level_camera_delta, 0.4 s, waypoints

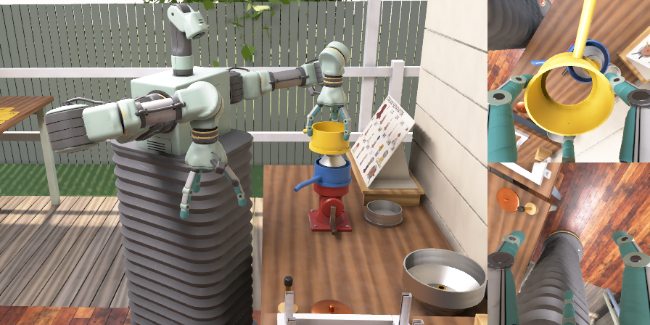R -91 512 1076, 0 100 0, -100 0 10, 142, tips 0 -81 147, 70 41 147, -70 41 147. L 274 499 1557, 0 100 0, 37 0 93, 116, tips 0 67 147, 56 -33 147, -57 -34 147. Base. Camera 861, 0 36 93, 100 1 0

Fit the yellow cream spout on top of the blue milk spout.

R500500500500500500499i500500500m500500500 L523510556500467500485t500489501i484508501m516508501 B500500500
